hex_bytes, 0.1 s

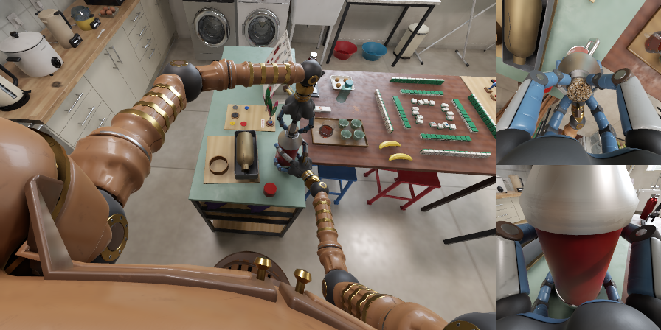R 206 893 617, -41 16 90, 69 70 20, 145, tips 0 -84 179, 78 4 179, 5 80 179, -81 -4 179. L 206 715 613, 0 100 0, 33 0 95, 48, tips 0 34 177, 33 0 178, 0 -33 178, -34 0 178. Base. Head 16 59. Camera 982, 0 86 51, 100 0 0

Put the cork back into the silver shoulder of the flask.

8008008008008008005528008008008008008008008008008008008008047EA7508028007F29F88008528048478007FD8007B77FD7AF800804800800800800800
